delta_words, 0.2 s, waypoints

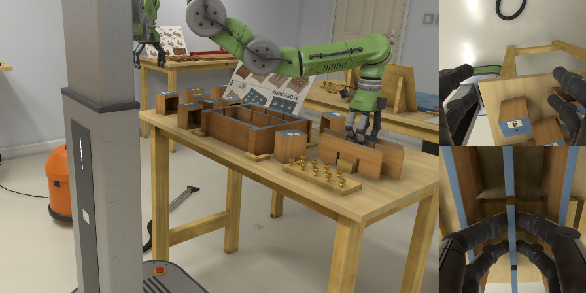R 417 355 1133, 0 100 0, 79 0 62, 2, tips 18 -10 146, 18 8 146, -18 9 146, -18 -9 147. L -293 260 1811, 0 100 0, 87 0 50, 87, tips 18 52 146, 18 -52 147, -18 -52 147, -18 52 147. Base. Camera 435, 1 32 95, 100 -4 0

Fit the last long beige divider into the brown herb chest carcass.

R up 6 close 2t500525485i500465476m500465476r500537474 L right 0 close 1t500500500i500501499m500501499r500499499 B500500500
